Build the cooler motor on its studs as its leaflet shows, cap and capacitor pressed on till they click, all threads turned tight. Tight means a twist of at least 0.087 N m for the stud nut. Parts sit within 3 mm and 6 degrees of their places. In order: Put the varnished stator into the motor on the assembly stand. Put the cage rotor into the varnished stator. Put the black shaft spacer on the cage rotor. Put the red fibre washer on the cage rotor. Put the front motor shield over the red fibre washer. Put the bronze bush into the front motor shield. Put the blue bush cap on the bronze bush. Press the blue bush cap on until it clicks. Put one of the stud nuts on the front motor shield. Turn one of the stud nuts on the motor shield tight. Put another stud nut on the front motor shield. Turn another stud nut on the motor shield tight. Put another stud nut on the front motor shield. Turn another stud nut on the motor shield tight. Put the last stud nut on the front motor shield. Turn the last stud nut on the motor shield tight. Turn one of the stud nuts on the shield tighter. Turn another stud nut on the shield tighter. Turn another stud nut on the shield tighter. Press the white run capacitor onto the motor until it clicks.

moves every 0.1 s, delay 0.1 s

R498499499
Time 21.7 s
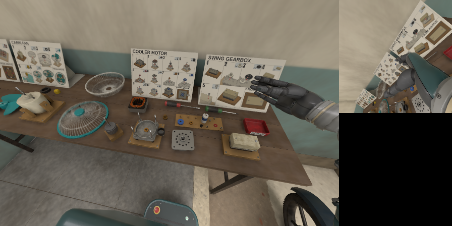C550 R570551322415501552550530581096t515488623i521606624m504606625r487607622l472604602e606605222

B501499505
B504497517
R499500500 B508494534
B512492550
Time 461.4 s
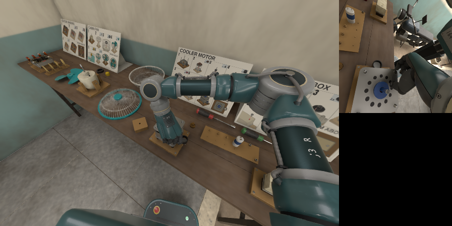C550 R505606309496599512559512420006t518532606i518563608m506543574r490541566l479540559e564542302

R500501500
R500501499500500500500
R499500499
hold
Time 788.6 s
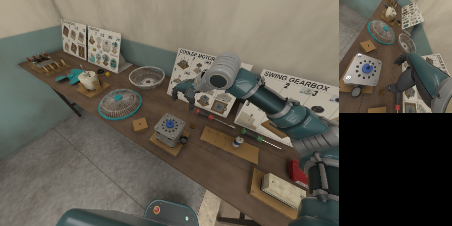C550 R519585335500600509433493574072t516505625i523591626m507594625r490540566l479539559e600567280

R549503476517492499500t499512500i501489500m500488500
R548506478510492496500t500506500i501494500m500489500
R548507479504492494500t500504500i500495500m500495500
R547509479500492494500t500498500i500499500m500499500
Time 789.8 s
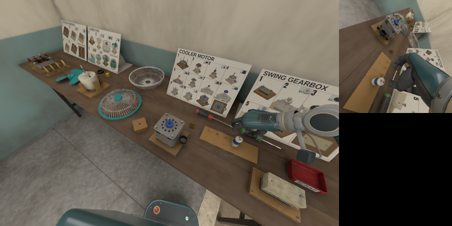C550 R579602310511596524412498547042t515518624i524575625m506576625r490540566l479539560e625556215

R508512495i500501500
R503506497
hold
hold
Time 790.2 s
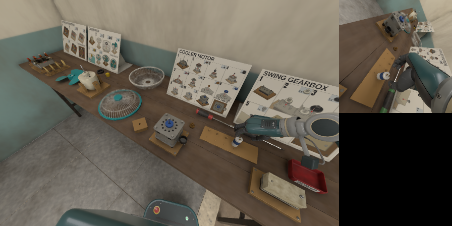C550 R583607308511596524411499545044t515517624i524576625m506577625r490540566l478539560e625555212

hold
hold
hold
R498499500
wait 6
R499506503493500503500
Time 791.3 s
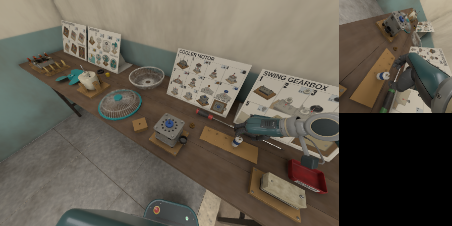C550 R583607309511596524411499545044t515517624i524576625m506577625r490540566l478539560e625555212

R500513507487500506500
R501519510485500507500
R501522509486500506500e498517527
R500521505490500504500
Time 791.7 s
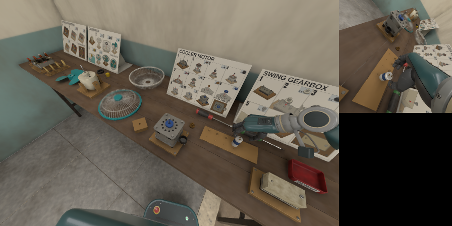C550 R583612311504599509411500545044t515517624i524576625m506577625r490540566l479539560e625561220

R499517501
R499514499499500500500
R499512499
R499508500
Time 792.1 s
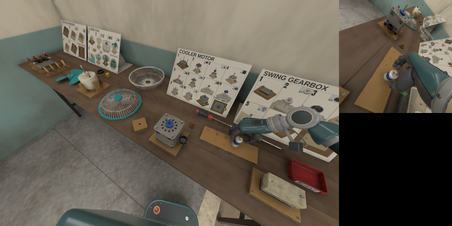C550 R583620312500600500411500545044t515517624i524576625m506577625r490540566l479539560e624565225

R499504500
R499501499
hold
R499500499
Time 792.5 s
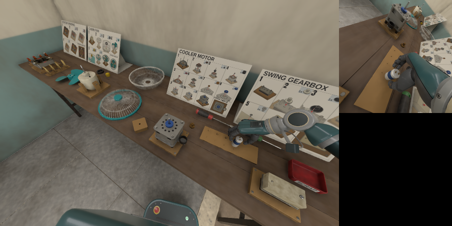C550 R583622312500600500411500545044t515517624i524576625m506577625r490540566l479539560e624566226

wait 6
R498499499
R498499498
hold
R499499499
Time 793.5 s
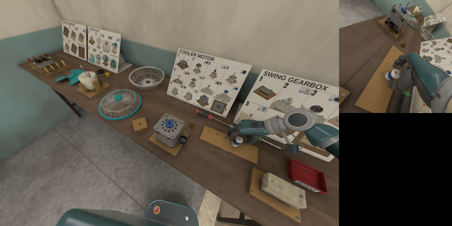C550 R583623311500600500411500545044t515517624i524576625m506577625r490540566l479539560e624566225

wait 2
Rt500505500i500495500m500495500
hold
Ri500495500
Rt500504500i500495500m500495500
Ri500495500
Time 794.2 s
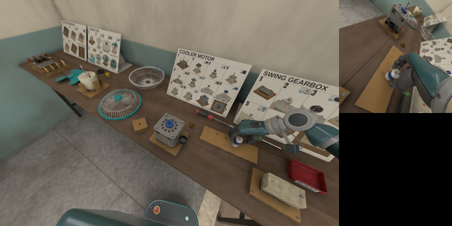C550 R583622311500600500411500545035t515521624i524571625m506572625r490540566l479539560e624566225

Rt500504500i500495500m500496500
Rt500504500i500495500m500495500
Rt500504500i500495500
Rt500499500i500495500m500501500
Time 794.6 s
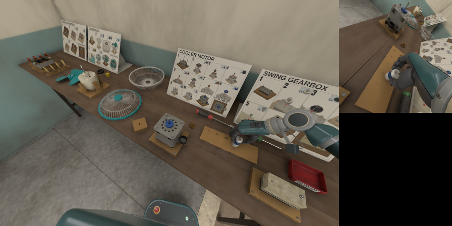C550 R583622311500600500411500545026t515525624i524565625m506567625r490540566l479539560e624566225

Rt500501500i500499500m500499500
Rt500510498i499497499m500495499r500500499l500500499
Rt501517496i499495498m500492498r500500497l501500497
Rt501514496
